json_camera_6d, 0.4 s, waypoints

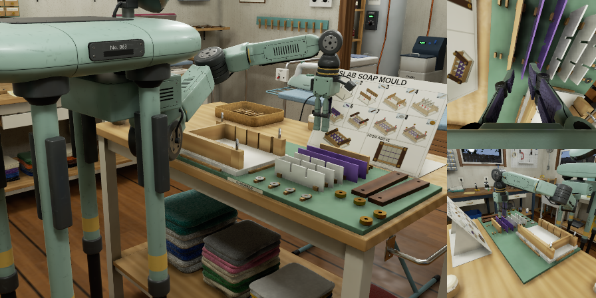R 306 -77 1466, -2 95 31, -57 24 -79, 27. Base. Camera 1354, 1 -95 -31
{"arm": {"position": [0.306, -0.077, 1.466], "rotation": [0.822, 0.191, -0.536, -0.569, 0.242, -0.786], "gripper": 0.027}, "base": [0.000, 0.000, 0.000]}

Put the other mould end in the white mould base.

{"arm": {"position": [0.369, -0.026, 1.458], "rotation": [0.671, 0.239, -0.702, -0.742, 0.201, -0.640], "gripper": 0.027}, "base": [0.000, 0.000, 0.000]}
